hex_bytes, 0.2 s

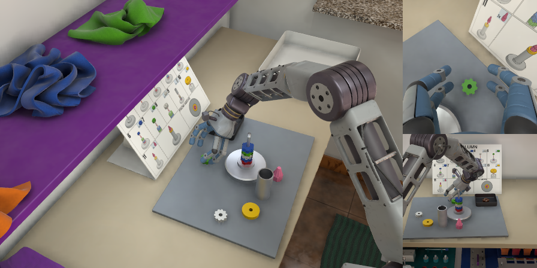R -2 917 842, -55 80 -26, -42 0 91, 67, tips 18 -42 147, 18 42 147, -18 42 147, -18 -41 147. Base. Camera 1821, 0 71 71, 100 1 0

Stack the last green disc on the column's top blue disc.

7B28088558008008007C28008188008007E48008007E380080081D800800800800
